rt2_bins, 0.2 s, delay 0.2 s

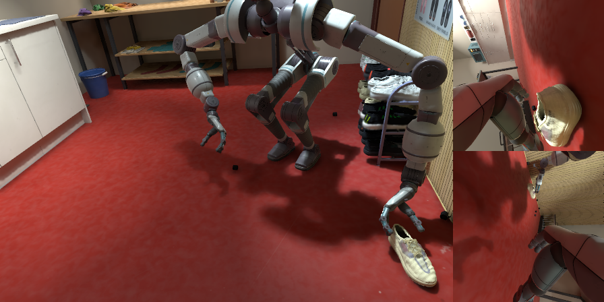R 473 -244 246, 75 0 -66, 0 100 0, 108, tips 21 -7 153, 30 122 155, 5 122 154. L 376 733 102, 64 61 -46, -69 72 -1, 107, tips 21 6 153, 30 -122 155, 6 -122 154. Base. Camera 1486 891 1109, -61 -61 -51, -66 74 -11

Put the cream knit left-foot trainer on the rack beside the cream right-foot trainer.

0 128 128 128 128 128 128 23 128 128 128 128 128 128 128 128 128 128 128 110 128 128 128 53 128 122 128 128 133 128 128 133 128 128 128 128
